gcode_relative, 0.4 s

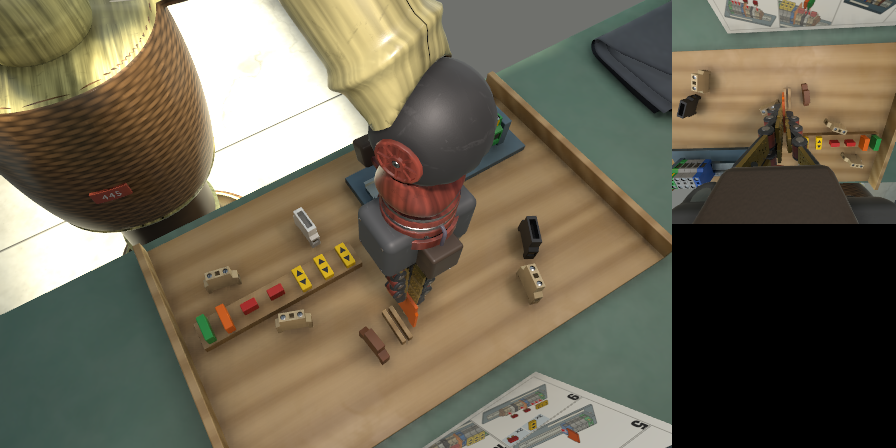R 555 355 126, 1 1 -100, 19 -98 -1, 3. Camera 738 235 644, -48 12 -87, 33 94 -5

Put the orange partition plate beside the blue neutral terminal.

G91 G1 X-77.9 Y56.9 Z18.9 A0.0 B0.0 C0.0 S0.0
